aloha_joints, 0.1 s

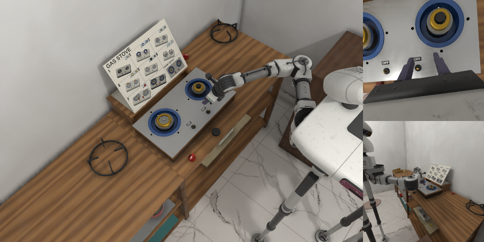R joints 57 92 -86 124 70 -78 -120, 738 53 948, 45 7 -89, 17 -99 0, 50. Torso joints 635. Base. Camera 89 754 2263, 42 -33 -85, -69 -72 -6
[0.993, 1.599, -1.497, 2.167, 1.225, -1.368, -2.102, 0.45, 0.635, 0.000, 0.000, 0.000]

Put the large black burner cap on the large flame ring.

[0.993, 1.582, -1.525, 2.309, 1.220, -1.408, -2.006, 0.45, 0.637, 0.000, 0.000, 0.000]
